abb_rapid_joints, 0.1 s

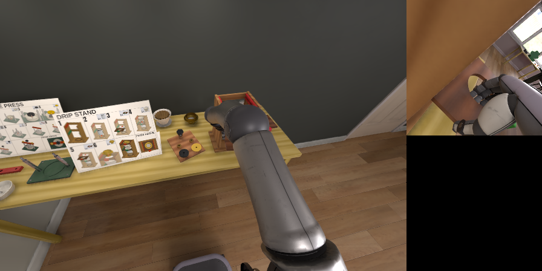R joints 116 -2 -1 64 -43 -61 124, 601 -249 161, 9 -2 -100, -11 -99 1, 42, tips 13 9 104, 17 65 105, 3 64 105, -10 68 103. Torso joints 804. Base. Head -11 46. Camera 131 -17 698, 68 -14 -72, -20 -98 0
MoveAbsJ [115.9,-2.1,-0.8,64.0,-42.9,-60.6,124.2], vmax, fine, tool0;
g_MoveTo 42.4;
Set_thumb [12.6,9.5,104.4];
Set_index [17.0,65.2,105.3];
Set_middle [3.3,63.7,105.4];
Set_ring [-10.5,68.3,102.5];
Set_torso [803.9];
Set_base [0.0,0.0,0.0];
Set_head [-11.4,45.8];

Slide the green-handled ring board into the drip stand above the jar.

MoveAbsJ [114.5,-2.0,-0.7,61.2,-43.7,-60.5,121.6], vmax, fine, tool0;
g_MoveTo 27.2;
Set_thumb [15.0,49.4,91.4];
Set_index [17.1,41.8,99.3];
Set_middle [4.0,50.1,101.4];
Set_ring [-10.1,62.3,101.3];
